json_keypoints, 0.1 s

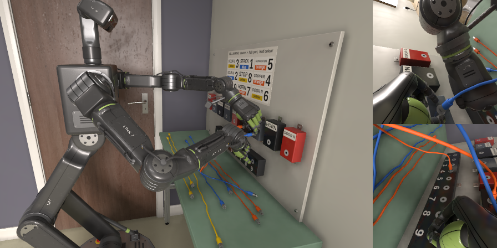R 621 -195 106, 66 -8 -75, 12 99 0, 0, tips 15 41 123, 17 53 126, 6 44 68, -10 41 60, -22 41 54. L 632 -185 238, 55 5 -84, -7 100 1, 11, tips 15 -28 124, 16 -65 125, 7 -44 74, -10 -40 66, -22 -39 59. Base. Camera 175 -890 497, 23 93 -29, 97 -24 2
{"right": {"points": [541.5, -185.1, 196.0, 619.5, -204.8, 106.3, 621.9, -184.9, 106.3], "thumb": [14.9, 41.4, 123.4], "index": [16.8, 52.9, 125.8], "middle": [6.5, 43.8, 68.4], "ring": [-10.3, 40.8, 60.1], "little": [-21.6, 40.7, 54.3]}, "left": {"points": [566.6, -190.8, 338.7, 631.2, -169.5, 238.5, 633.4, -200.9, 238.3], "thumb": [15.2, -27.7, 124.4], "index": [15.7, -64.6, 124.7], "middle": [6.6, -43.8, 73.6], "ring": [-10.1, -39.9, 65.6], "little": [-21.7, -39.2, 59.4]}, "base": [0.0, 0.0, 0.000]}

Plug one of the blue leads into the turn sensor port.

{"right": {"points": [542.1, -185.3, 195.7, 620.0, -204.9, 105.9, 622.4, -185.0, 105.9], "thumb": [14.9, 44.4, 122.5], "index": [17.1, 49.1, 124.5], "middle": [6.5, 43.8, 68.5], "ring": [-10.5, 41.0, 60.0], "little": [-21.0, 40.7, 54.0]}, "left": {"points": [568.3, -191.4, 336.7, 632.5, -168.7, 236.5, 634.9, -201.9, 236.0], "thumb": [15.2, -27.4, 124.4], "index": [13.7, -69.6, 125.8], "middle": [6.6, -43.5, 73.7], "ring": [-10.1, -40.1, 69.4], "little": [-21.2, -39.4, 59.0]}, "base": [0.1, 0.0, 0.000]}
